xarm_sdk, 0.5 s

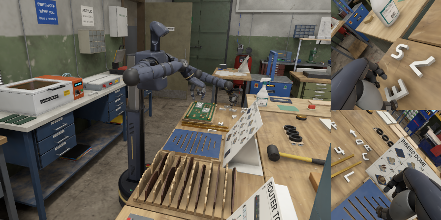R 426 -290 272, 0 0 -100, 96 29 0, 19, tips 15 23 125, 15 71 125, 6 44 74, -10 40 66, -21 39 59. L 645 365 50, 1 2 -100, -41 -91 -3, 32, tips 15 -15 124, 15 -79 126, 6 -43 74, -10 -41 66, -22 -39 59. Base. Camera 620 -1650 653, -27 91 -32, 96 29 2
right.set_servo_cartesian([425.9, -289.8, 271.8, 179.9, 0.1, 107.1])
right.set_gripper_position(172)
right.move_thumb(14.5, 22.9, 124.6)
right.move_index(14.9, 70.9, 125.3)
right.move_middle(6.4, 43.7, 73.9)
right.move_ring(-10.0, 40.3, 65.8)
right.move_little(-21.3, 39.1, 59.4)
left.set_servo_cartesian([644.7, 365.0, 49.5, -178.5, 0.0, -24.0])
left.set_gripper_position(281)
left.move_thumb(15.2, -14.6, 124.2)
left.move_index(15.2, -79.3, 125.6)
left.move_middle(6.2, -43.3, 74.0)
left.move_ring(-9.5, -40.7, 65.6)
left.move_little(-21.6, -39.2, 59.4)
base.move(0.0, 0.0, 0.0)

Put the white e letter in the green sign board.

right.set_servo_cartesian([426.1, -290.1, 271.6, 179.9, 0.1, 107.1])
right.set_gripper_position(174)
right.move_thumb(14.7, 22.3, 123.8)
right.move_index(14.8, 70.5, 125.2)
right.move_middle(6.3, 44.0, 73.6)
right.move_ring(-10.2, 40.0, 65.6)
right.move_little(-20.8, 39.2, 59.1)
left.set_servo_cartesian([642.8, 364.4, 26.1, -178.4, 0.1, -24.1])
left.set_gripper_position(184)
left.move_thumb(15.3, -21.9, 124.3)
left.move_index(15.2, -70.2, 125.6)
left.move_middle(6.1, -42.5, 73.4)
left.move_ring(-9.5, -40.7, 65.7)
left.move_little(-21.4, -39.2, 59.5)
base.move(0.1, 0.0, 0.0)
